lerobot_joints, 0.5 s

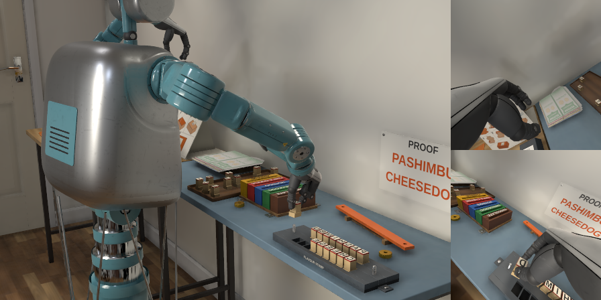R joints 90 124 -111 121 113 -32 -20, 266 -459 108, -7 34 -94, 100 1 -7, 5, tips 16 32 124, 16 59 125, 7 45 63. L joints 108 58 -49 127 87 -112 63, 412 250 429, 0 0 -100, -100 0 0, 39, tips 15 -19 124, 24 -74 125, 6 -74 125. Torso joints 256. Base. Camera -729 -1403 589, 61 75 -24, 77 -64 -3
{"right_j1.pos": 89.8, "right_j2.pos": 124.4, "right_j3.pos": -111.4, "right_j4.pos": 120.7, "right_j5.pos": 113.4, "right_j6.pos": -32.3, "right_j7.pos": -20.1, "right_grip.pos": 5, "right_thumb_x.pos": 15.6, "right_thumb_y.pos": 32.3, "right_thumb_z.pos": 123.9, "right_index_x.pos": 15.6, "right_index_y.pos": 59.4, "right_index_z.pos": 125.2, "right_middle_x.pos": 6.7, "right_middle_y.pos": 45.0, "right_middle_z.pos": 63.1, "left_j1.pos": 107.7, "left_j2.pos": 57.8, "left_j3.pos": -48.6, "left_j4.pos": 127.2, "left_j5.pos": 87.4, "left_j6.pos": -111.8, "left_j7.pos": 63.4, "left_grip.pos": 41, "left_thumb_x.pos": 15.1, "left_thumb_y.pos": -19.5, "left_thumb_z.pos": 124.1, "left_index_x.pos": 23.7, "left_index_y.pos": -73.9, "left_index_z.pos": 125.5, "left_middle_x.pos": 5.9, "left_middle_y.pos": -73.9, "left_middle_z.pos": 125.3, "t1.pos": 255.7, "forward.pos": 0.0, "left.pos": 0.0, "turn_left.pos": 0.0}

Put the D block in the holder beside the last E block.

{"right_j1.pos": 94.3, "right_j2.pos": 126.8, "right_j3.pos": -116.4, "right_j4.pos": 109.2, "right_j5.pos": 119.6, "right_j6.pos": -33.1, "right_j7.pos": -26.1, "right_grip.pos": 0, "right_thumb_x.pos": 18.0, "right_thumb_y.pos": 50.4, "right_thumb_z.pos": 117.9, "right_index_x.pos": 19.3, "right_index_y.pos": 41.2, "right_index_z.pos": 118.3, "right_middle_x.pos": 6.7, "right_middle_y.pos": 45.0, "right_middle_z.pos": 63.1, "left_j1.pos": 107.8, "left_j2.pos": 57.7, "left_j3.pos": -48.6, "left_j4.pos": 127.2, "left_j5.pos": 87.4, "left_j6.pos": -111.8, "left_j7.pos": 63.4, "left_grip.pos": 41, "left_thumb_x.pos": 15.2, "left_thumb_y.pos": -19.2, "left_thumb_z.pos": 124.2, "left_index_x.pos": 23.8, "left_index_y.pos": -73.2, "left_index_z.pos": 125.6, "left_middle_x.pos": 5.9, "left_middle_y.pos": -74.1, "left_middle_z.pos": 125.3, "t1.pos": 255.8, "forward.pos": -0.1, "left.pos": 0.0, "turn_left.pos": 0.0}
